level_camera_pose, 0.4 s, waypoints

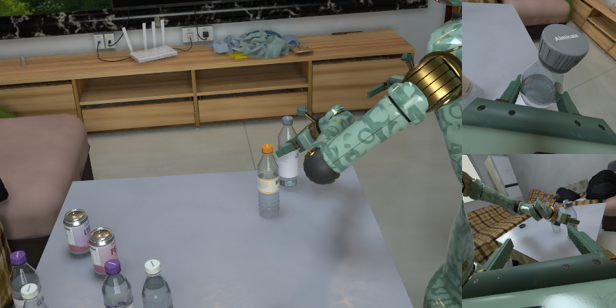R 439 723 1718, -75 7 -66, -66 7 75, 110. L 121 845 1650, -71 58 39, 49 1 87, 60. Camera 991, -2 46 89, 100 5 0
R610681680425507434434507575110 L530711663429558539549501587060

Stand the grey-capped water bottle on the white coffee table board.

R610681680425507434434506575110 L529713664429558539549501587055
